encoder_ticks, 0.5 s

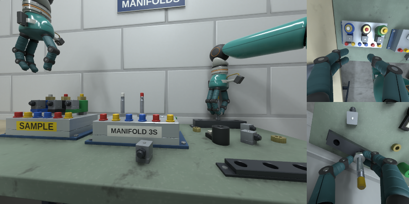R joints 117 57 -72 69 96 -97 -83, 629 -215 67, 0 1 -100, -51 86 1, 21, tips 0 -19 145, 12 19 146, -12 20 146. L joints 135 97 -78 93 -69 112 -60, 463 397 218, 1 -1 -100, 0 -100 1, 44, tips 0 32 146, 12 -30 147, -12 -30 147. Torso joints 370. Base. Head 6 0. Camera 183 9 105, 99 10 0, 10 -99 0
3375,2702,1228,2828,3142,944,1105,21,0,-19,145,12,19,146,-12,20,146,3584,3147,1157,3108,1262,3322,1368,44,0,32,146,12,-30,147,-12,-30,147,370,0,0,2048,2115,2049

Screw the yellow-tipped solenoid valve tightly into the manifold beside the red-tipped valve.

3392,2699,1235,2815,3146,923,1101,6,0,-8,141,12,12,144,-12,11,143,3584,3147,1157,3108,1262,3322,1368,45,0,32,146,12,-30,147,-12,-30,147,370,0,0,2048,2115,2048
